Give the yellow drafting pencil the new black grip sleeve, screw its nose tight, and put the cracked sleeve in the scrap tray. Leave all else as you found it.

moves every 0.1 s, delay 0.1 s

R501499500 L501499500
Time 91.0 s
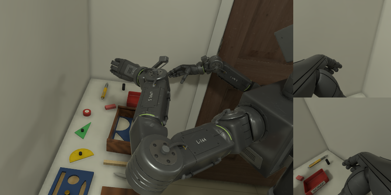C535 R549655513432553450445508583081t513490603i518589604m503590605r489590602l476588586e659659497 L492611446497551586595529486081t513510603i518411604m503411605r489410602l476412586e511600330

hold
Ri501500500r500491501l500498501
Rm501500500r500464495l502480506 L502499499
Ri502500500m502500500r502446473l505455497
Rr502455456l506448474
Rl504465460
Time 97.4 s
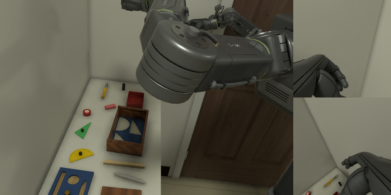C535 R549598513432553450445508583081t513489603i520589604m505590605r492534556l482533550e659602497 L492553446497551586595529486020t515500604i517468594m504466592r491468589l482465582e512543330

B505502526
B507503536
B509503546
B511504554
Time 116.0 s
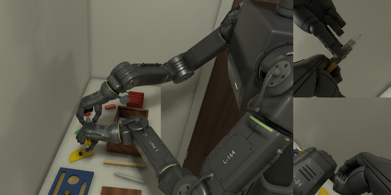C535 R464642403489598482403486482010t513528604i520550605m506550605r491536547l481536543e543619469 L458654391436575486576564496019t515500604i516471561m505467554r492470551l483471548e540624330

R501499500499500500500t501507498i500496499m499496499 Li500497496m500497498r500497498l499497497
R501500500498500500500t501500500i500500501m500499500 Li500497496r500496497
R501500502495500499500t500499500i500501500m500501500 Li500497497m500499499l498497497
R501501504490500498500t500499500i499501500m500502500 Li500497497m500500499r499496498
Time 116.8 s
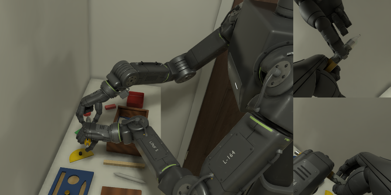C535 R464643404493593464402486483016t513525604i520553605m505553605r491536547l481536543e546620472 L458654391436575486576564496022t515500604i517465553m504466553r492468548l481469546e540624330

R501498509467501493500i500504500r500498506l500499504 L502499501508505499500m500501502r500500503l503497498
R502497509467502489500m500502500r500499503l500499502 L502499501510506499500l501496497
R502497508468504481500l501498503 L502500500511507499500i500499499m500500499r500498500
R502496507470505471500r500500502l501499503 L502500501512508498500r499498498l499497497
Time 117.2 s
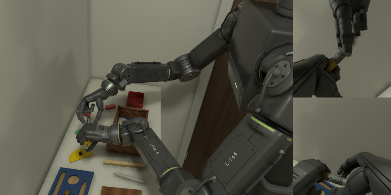C535 R464642406500572430401489488026t513520604i520559605m506559605r491534552l481534546e552622478 L459654392436577496577563497021t509500604i518465554m504467555r492469551l483469547e541624326

R502497505473507462500l501499503e493497499 L502499501513509498500
R504496503475509455500l500500502e492496497 L502499501513509498500
R505495502478513451500r500500502e493497497 L502499501514509499500
R507495500481516448500l500500501 L502499501514509498500
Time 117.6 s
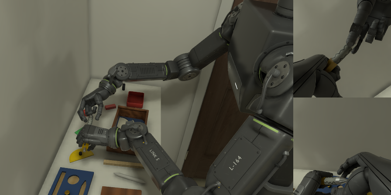C535 R465640408516538409404527495027t513520604i520559605m506559605r491534554l482533549e551621479 L459654393439578514579561498021t509499604i518465554m504467554r492469550l482469546e542623321

R507495499486518446500 L503500502514509498500
R507495497490518445500 L502500501513509498500e501494488
R507495496492519444500 L502500501512509499500
R508496495492521445500 L501500501512508499500
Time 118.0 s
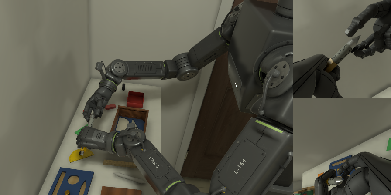C535 R467638407510507401439579500027t513520604i520559605m506559605r491534555l482532550e549620478 L460654394444576534581559500021t509499604i518465554m504467554r491469550l482469546e544621317

R508496495492524448500 L502500501511507499500
R508496494492526451500e501503497 L502500502510507499500
R507496495493527456500e499499504 L502499501508506499500
R506497496495525459500e498497505 L501499501505504499500
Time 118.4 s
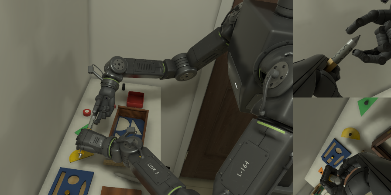C535 R469636405481496402499600496027t513520604i520559605m506559605r491534555l482532550e548620476 L460654395449571549582558500021t509499604i518465554m504467554r491469550l482469546e545620314

R505497497496521465500 L501499501503502499500
R504498498496517470500
R503498499497512479500
R502499500498507488500
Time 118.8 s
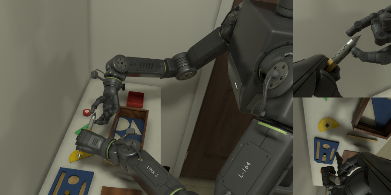C535 R469635404455504411541590483027t513520604i520559605m506559605r491534555l482532550e548620477 L460654395453569554583557500021t509499604i518465554m504467554r491469550l482469546e545620314

hold
hold
hold
hold
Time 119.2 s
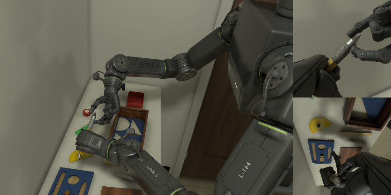C535 R469635404450507414549585479027t513520604i520559605m506559605r491534555l482532550e548620477 L460654395452569554583556500021t509499604i518465554m504467554r491469550l482469546e545620314

R500498501500499501500t499505500i500495500m500495500
R500498502501498501500
R500498502i500495500m500495500
R500499501501498503500t500504500i500495500m500495500
R500499500501496508500t500504500i500495500m500495500
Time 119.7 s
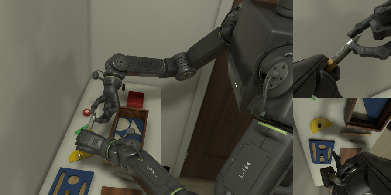C535 R469635404451508413548585480017t512524604i520554605m505554605r491534555l482532550e547620477 L460654395452569554583556500021t509500604i518465554m504467554r491469550l482469546e545620314

R500500501503491516500t500504500
R499500501506482532500t500501499i500499499m500499499
R497500502508473547500t501507497i499496498m500497498r500500499l500500499
R496500502510468556500t501514495i499493497m499494497r500500497l501500498
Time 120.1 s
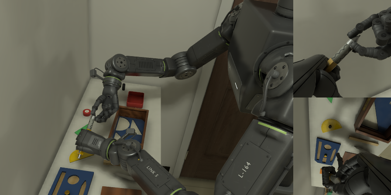C535 R469635404464502407527596491012t513527604i520552605m505551605r491534555l482532550e547619478 L460654395453569554583556500021t509500604i518464554m504467554r491469550l482469546e545620314

R496499502510466560500t502516494i499491497m499493497
R496498501510466561500t501514495l501501498
R497497500510465561500t501514495i498491497m500493497r500500498l501500498
R497496499511465561500r500500498
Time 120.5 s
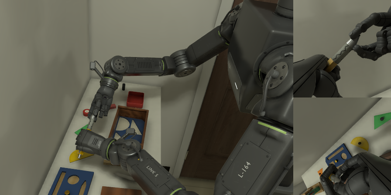C535 R468635405504505400456590502008t513529603i520551605m504550604r492534552l483533548e547618480 L460654395453569554583556500021t509499604i518464554m504467554r491469550l482469546e545620314

R498496499511465561500r500500498l500500498
R498495499510466561500
R500495498510465561500r500500498l500500498 L501500500
R501494498510465561500
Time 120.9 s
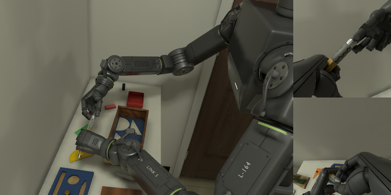C535 R468635405532535412409538482008t513529603i520551605m505549604r492534550l482533546e544616480 L460654395453569554583556500021t509499604i518464553m505467554r491469550l482469546e545620314

R502494498511465561500
R503495498510465561500m500495498r500501498l500501499
R504496498510465561500
R505496498510465561500
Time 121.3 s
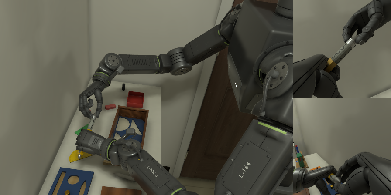C535 R468634404525571434421476444008t513529604i520551605m505549604r492534548l482533544e542616478 L460654395452569554583556500021t509499604i518464553m505467554r491469550l483469546e545620314

R505497498511465561500t501515495i499490497m500495498r500501499l500501499
R506498499511465561500e496496501
R506499500511465561500
R506500500511465560500
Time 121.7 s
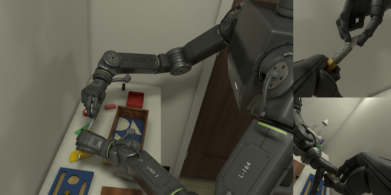C535 R468634404489586450483449416008t512529604i520551605m505549604r492535547l482534543e542615478 L460654395452569554582557500021t509500604i518465553m505467554r491469550l482469546e545620314

R506501501511465560500
R506502501511465561500i498489496m500494497r500501500l500501500
R505503502511465561500
R504503502511465561500
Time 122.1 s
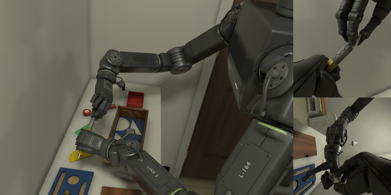C535 R469634404449570449551477417008t512529604i521550605m505549604r492536547l482535543e542615479 L460654395452569554582557500021t509500604i518465554m504467554r491469550l482469546e545620314

R503503503511466559500
R502503502509471550500
R501502502507478538500
R501501501504488522500
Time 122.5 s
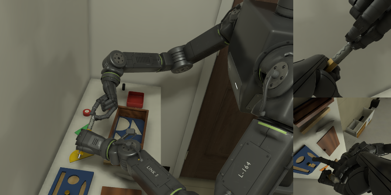C535 R469634404435538434576532444008t512529604i521550605m505549604r492536547l482535543e543615481 L460654395452569554582557500021t509499604i518465554m504467554r491469550l482469546e545620314

R501500501502495510500
hold
hold
hold
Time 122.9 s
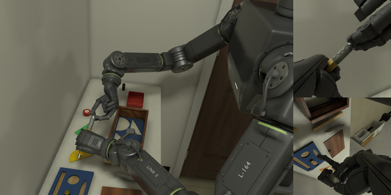C535 R469635405436531430575544451008t512529604i521550605m505549604r492536547l482535543e544615482 L460654395453569554583556500021t509499604i518465554m504467554r491469550l482469546e545620314

Rt501508497i498495498m500497499
R501499500500501498500t500499500i500499500m500499500
R501498500499504493500i500501500m500501500
R501498499497509485500t500499500i500501500m500502500
R501497499494519469500t500499500i500502500m500503500
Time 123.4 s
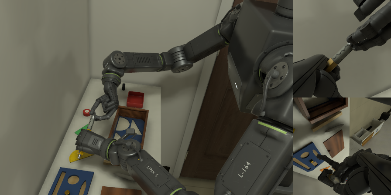C535 R469634405436533431576542450010t512527604i521551605m505549604r492536547l482535543e543615482 L460654395452569554583556500021t509499604i518465554m504467554r491469550l482469546e545620314

R500496498492527453500t500497500i500503500m500504500e496499495
R499495498490532443500t500494500i500506500m500508501r500500501l500498502e494499494
R498495498489534440500r500498505l500499502e495499494
R498495499489535440500i499504500m501504501r500499504l501498504
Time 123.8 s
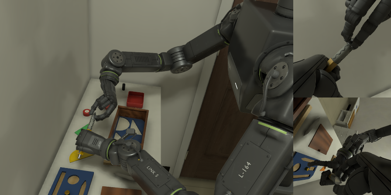C535 R469634404440558444568499426017t512525604i521554605m505554605r492536547l482535543e542615480 L460654395452569554583556500021t509499604i518465554m504467554r491469550l482469546e545620314

R497496499489535440500t501498500l500499502
R497497500489535439500r500498503
R496499501489535439500r500498503l500500501
R496500501489535439500 L501499500
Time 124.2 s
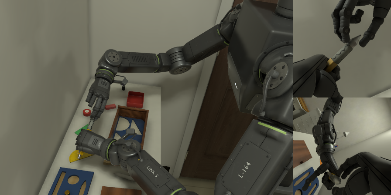C535 R468634404472584452511454412025t513521604i520558605m505558605r492534552l482533546e541615478 L460654395452569554583556500021t509500604i518465554m504467554r491469550l482469546e545620314

R497501501489535440500l501500501
R497501502490535440500r500501501l500500501
R498502503490535440500l500500501
R498502503489535439500l500500501
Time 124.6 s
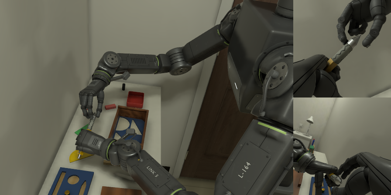C535 R468634404514580442440460430025t513521604i520558605m506558605r492533554l482533548e542615478 L460654395452569554583556500021t509499604i518465554m504467554r491469550l482469546e545620314

R499503503489535439500r500500501l501500502e503500506
R500503503489535439500
R502504502490535440500l500500501
R503504502490535440500l500500501
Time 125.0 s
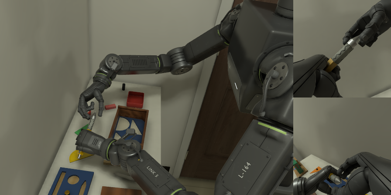C535 R468635405534549420406513468025t513521604i520558605m506558605r492533555l482533549e543616480 L460654395452569554583556500021t509499604i518465554m504467554r491469550l482469546e545620314

R504504502490535439500
R504503502489535439500
R505502501489536439500
R506501500490536439500
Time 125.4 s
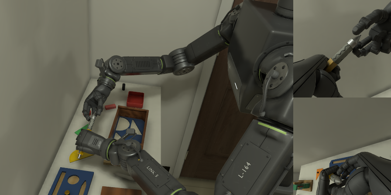C535 R469635405519514403433574498025t513521604i520558605m506558605r492533556l482533550e545617481 L460654395452569554583557500021t509499604i518465554m504467554r491469550l482469546e545620314

R506500500490535439500
R506499499489535439500
R505499499490534441500e500502494
R505498498492528450500
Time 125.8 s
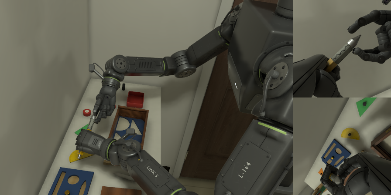C535 R469635405478499402502600498025t513521604i520558605m506558605r492533556l482533550e547619479 L460654395452569554583557500021t509499604i518465554m504467554r491469550l482469546e545620314

R504498499494521462500
R502499500496513478500
hold
R501499500
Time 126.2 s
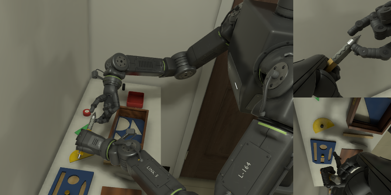C535 R469635405452507413547586481025t513521604i520558605m506558605r492533556l482533550e547619477 L460654395452569554583556500021t509500604i518465554m505467554r491469550l482469546e545620314

hold
hold
R501500500t500502500i500497500m500497500
R501500500500499501500t500504500i500495500m500494500
Ri500495500
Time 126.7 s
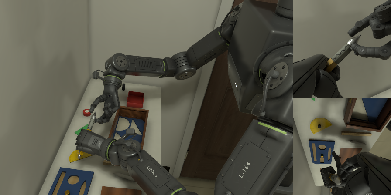C535 R469635405451508413549585480023t513521604i520557605m506556606r492533556l482533550e547619477 L460654395452569554583556500021t509500604i518465554m504467554r491469550l482469546e545620314

R501500500500498502500t500504501i500495500m500494500
R501500501501495508500i500495500
R500500501502491516500t500504500m500499500
R498500502505482532500t500502499i500499499m500498499
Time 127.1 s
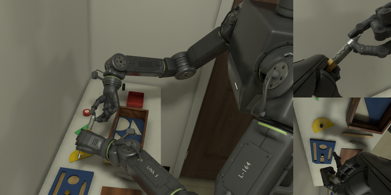C535 R469635405454506411544588483013t513525605i520551606m506551606r492533556l482533550e547619477 L460654395453569554583556500021t509500604i518464554m504467554r491469550l482469546e545620314

R497500502508474547500t500507498i499497499m500496498r500500499l500500499
R496500502510468557500t501511496i499494498m499493497r500500497l500500498
R496499502510466560500t501513496i498493498m499492496
R497498501510465561500m499491496l501500498
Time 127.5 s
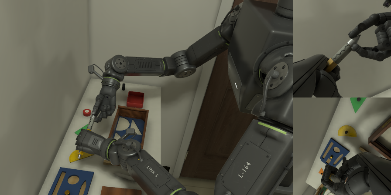C535 R469635405484499401492600500009t513529604i520551605m505550606r492533554l482533549e547619479 L460654395453569554583556500021t509499604i518464554m505467554r491469550l482469546e545620314

R497497500510465561500i499492498m500490496r500500498l501500498
R497497500510466561500r500500498
R498496500510466561500t500512496r500500498l500500498
R499495499510466561500
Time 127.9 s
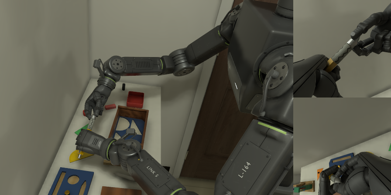C535 R468635405522517404427568495009t513529604i520550605m505550606r492533552l483533547e545617480 L460654395452569554583556500021t509499604i518464554m505467554r491469550l482469546e545620314

R500495498510466561500i498494497r500500498l500500498
R501494498510465561500t500511497i498494498m499492496r500500498
R502494498510465561500t500510497l500500498
R503495498510465561500t501511496m499491495r499501498l500501498
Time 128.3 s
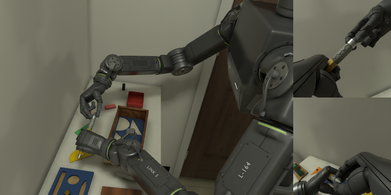C535 R468635405534554422407505463009t513529604i520550605m505550606r492533549l482533545e543616479 L460654395452569554582557500021t509499604i518464554m505467554r491469550l482469546e545620314

R504496498510465561500
R505496499510465561500t501510497m500492496
R505497499510465561500r500501499l500501499e496496500
R506498499510465561500t501512496m500491495
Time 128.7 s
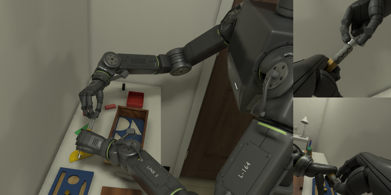C535 R468634405510582443448456427009t513528604i520550605m505550606r491534548l482534543e542616477 L460654395452569554582557500021t509500604i518465554m505467554r491469550l482469546e545620314

R506498500510465561500r500501499
R507499500510465561500r500501500
R507501501511465561500
R506502502511465561500
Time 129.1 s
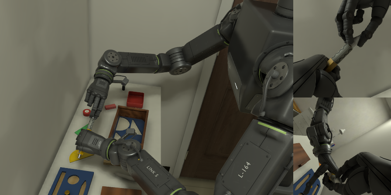C535 R469634404468582452520456412009t513528604i520550605m505550606r492535547l482535543e541615478 L460654395452569554582557500021t509500604i518464554m504467554r491469550l482469546e545620314

R505502502511465561500
R504503503510465561500
R504503503510466559500
R503503503508471550500
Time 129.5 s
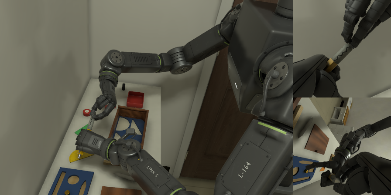C535 R469634405439553442571505430009t513528604i520550605m505550606r492535547l482535543e542615479 L460654395452569554583556500021t509499604i518464554m505467554r491469550l482469546e545620314

R502502502506478538500
R501501502504487523500
hold
hold
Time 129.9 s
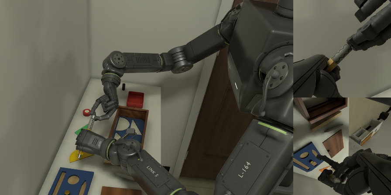C535 R469635405436531429576543451009t513529604i520550605m505550606r492535547l482535543e543615481 L460654395452569554583556500021t509499604i518464554m505467554r491469550l482469546e545620314

hold
hold
Rt500506499i500496499m500495498
R502498501500502498500t499500500i500499500m500499500
R502498500499505492500t500499500i500501500m500501500
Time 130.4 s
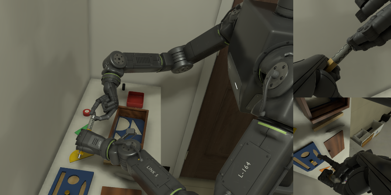C535 R469635405437531429576544452009t513528604i520550606m505550606r492535547l482535543e543615481 L460654395452569554583556500021t509499604i518464554m505467554r491469550l482469546e545620314

R501498500497509484500t500498500i499502500m500502500
R501497499494518468500t500498499i499502499m500502499
R500495498492527454500t500497500i500503500m500503500e495498495
R499495498491532444500t500494500i500507500m500508499r500500502l500499503
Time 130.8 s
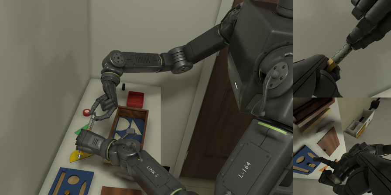C535 R469634405436544437576521438014t512526604i519552605m505553606r492535547l482535543e543615481 L460654395452569554583556500021t509499604i518464554m504467554r491469550l482469546e545620314

R498495498490534440500t500495500m500507499r500499503
R498496499489535439500i500504500m500504499r500497504l500498505
R497496499489535439500t500499500r500499505l500499503
R497497500490535439500m500499500
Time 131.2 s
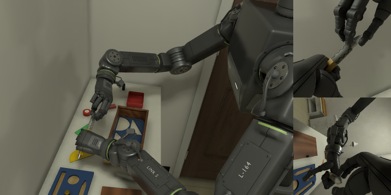C535 R469634405458577451537465414025t512521604i520559606m505559605r492533551l482533546e542615479 L460654395452569554583556500021t509500604i518464554m504467554r491469550l482469546e545620314

R496498500490534439500l501500501
R496499501490535440500r500500502l501500501
R496500502489535440500l500500501e500500502
R497501502489535440500l500500502
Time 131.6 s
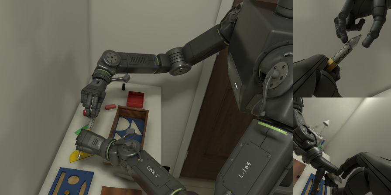C535 R468634405500585448466451420025t512521604i520558606m505558605r492534554l482533548e541615477 L460654395452569554583556500021t509500604i518464554m504467554r491469550l482469546e545620314

R498502503489535439500r500500501
R499503503490535439500
R499504503490535439500
R500504502490535439500
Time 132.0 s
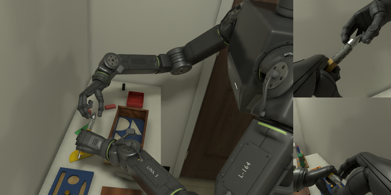C535 R468634405531563428412489453025t512521604i520558606m505558605r492534555l482533550e542615479 L460654395452569554583556500021t509499604i518464554m504467554r491469550l482469546e545620314

R502504502490535439500
R503504502490535439500
R504503502490535440500
R504502502490535440500
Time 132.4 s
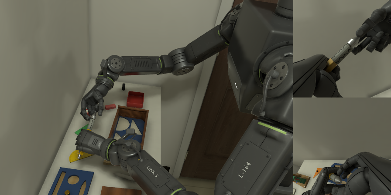C535 R468635405529526408416553489025t512521604i520558606m505558605r492534556l482533550e544616480 L460654395452569554583556500021t509499604i518464554m504467554r491469550l482469546e545620314

R505502501490535439500e504502502
R505502501490535439500e502501500
R506501500490535439500
R506499499489535439500
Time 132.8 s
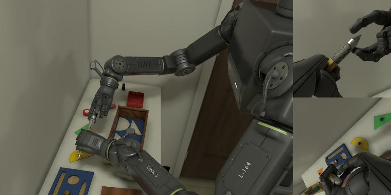C535 R469635405495501400473596502025t512521604i520558606m505558605r492534556l482533550e546617481 L460654395452569554583557500021t509499604i518464554m504467554r491469550l482469546e545620314

R506499498490534441500
R505498499491528450500
R504498499494521462500
R502498500496512477500
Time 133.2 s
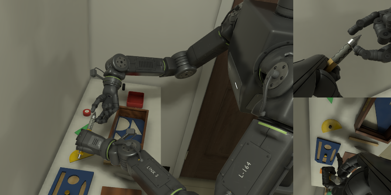C535 R469635405457503410538591486025t512521604i520558606m505558605r492534556l482533550e547619478 L460654395452569554583557500021t509500604i518464554m504467554r491469550l482469546e545620314

hold
R501500500
hold
hold
R501499500t500502500i500496500m500497500
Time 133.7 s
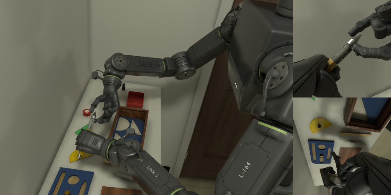C535 R469635405452507413549585480025t512521604i520558606m505558605r492534556l482533550e547619477 L460654395452569554583556500021t509500604i518464554m504467554r491469550l482469546e545620314

R501499500500500501500t500504500i500494500m500495500
Rt500504500i500494500
R501500500501499503500t500504500i500494500m500495500
R500500500502495508500t500503500m500495500
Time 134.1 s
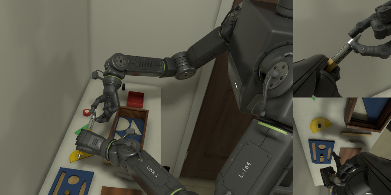C535 R469635405452507413549585480017t512524604i520553606m505554605r492534556l482533550e547619477 L460654395452569554583556500021t509500604i518464554m504467554r491469550l482469546e545620314

R500500501503491516500t500503500
R498500502505482532500t500504500
R497500502507474547500t500504499i500496499m500498499
R496500502509468557500t501509497i499493497m500495497r500500498l500500498
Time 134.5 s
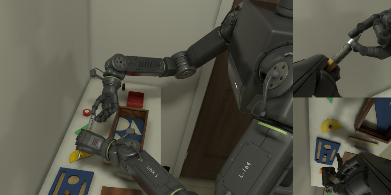C535 R469635405464501407527596491012t513527605i520551606m505551606r492534556l482533550e547619478 L460654395453569554583556500021t509499604i518464554m504467554r491469550l482469546e545620314

R496499501510466560500t501513495i498491496m500493496l501500498
R496498501510465561500i498492497r500500497
R497497500510465561500t501513496i499492498m499492497l501500498
R497496500510466561500r500500498
